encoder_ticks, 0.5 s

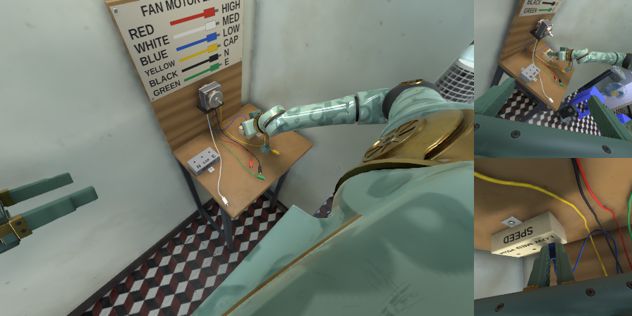R joints 28 75 -48 110 26 -53 94, 519 -455 50, 71 -20 -68, 27 96 0, 10. L joints 42 29 -22 125 -120 86 -26, 446 42 285, 13 -91 -38, -88 -28 38, 110. Torso joints 253. Base. Camera 157 -52 556, 43 -42 -80, -69 -72 0
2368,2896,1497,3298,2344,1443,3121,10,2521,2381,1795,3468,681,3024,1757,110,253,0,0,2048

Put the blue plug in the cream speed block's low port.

2365,2891,1496,3291,2337,1447,3120,0,2521,2381,1794,3466,680,3023,1756,110,254,0,0,2048
